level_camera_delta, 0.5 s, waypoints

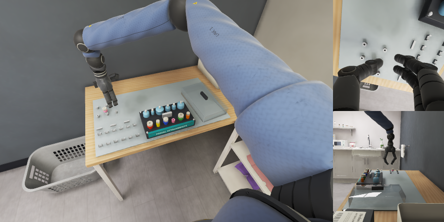R -321 635 671, 2 100 -1, 53 -2 -84, 25, tips 0 -25 177, 15 23 178, -15 23 178. Camera 757, 0 73 68, 100 0 0

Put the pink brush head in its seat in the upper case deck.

R437549522502511501501t500501500i500500500m500500500
